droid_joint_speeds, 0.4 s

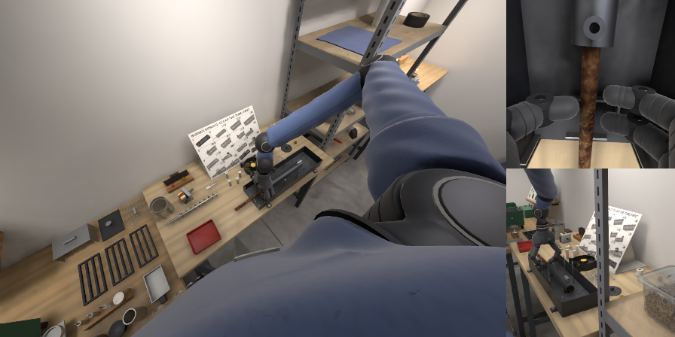R joints 82 47 -125 121 -56 -24 -35, 506 -258 868, -1 2 -100, -97 -23 1, 23, tips 0 -23 158, 15 22 160, -15 22 160. Torso joints 921. Base. Head -24 55. Camera 123 -37 1726, 52 -23 -82, -41 -91 0

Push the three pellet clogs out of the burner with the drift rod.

[0.01, -0.23, 0.02, 0.08, -0.13, -0.07, 0.35, 0.84, 0.000, -0.003, 0.000, 0.000, 0.000, 0.000, 0.000, 0.000, 0.000, 0.000, 0.000, 0.000, 0.000, 0.00, 0.00]
